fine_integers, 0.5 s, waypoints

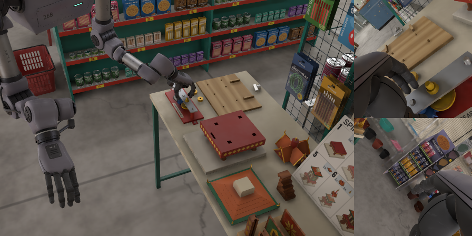R 516 -362 267, 18 -28 -94, 96 -16 23, 96, tips 15 -12 123, 26 105 124, 5 106 125, -16 106 122, -40 102 103. L 321 373 59, -2 2 -100, -44 -90 0, 43, tips 15 -18 124, 23 -75 125, 5 -76 126, -11 -40 63, -27 -39 56. Base. Camera 1129 -597 1065, -49 56 -67, 75 67 1
51633,-36237,26728,21625,17875,-549,9600,1503,-1206,12306,2592,10543,12444,500,10634,12532,-1610,10619,12174,-3972,10203,10318,32126,37318,5879,-30488,7107,389,4264,1493,-1788,12449,2305,-7528,12515,500,-7576,12576,-1131,-3951,6342,-2735,-3875,5613,0,0,0

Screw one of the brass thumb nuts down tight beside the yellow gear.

51645,-36254,26718,21624,17874,-547,9600,1499,-1201,12307,2591,10539,12445,500,10631,12533,-1610,10615,12175,-3972,10200,10320,32140,37316,7284,-30488,7107,391,4236,1474,-1819,12449,2355,-7608,12513,500,-7587,12572,-1138,-3989,6573,-2745,-3813,5901,6,-5,0
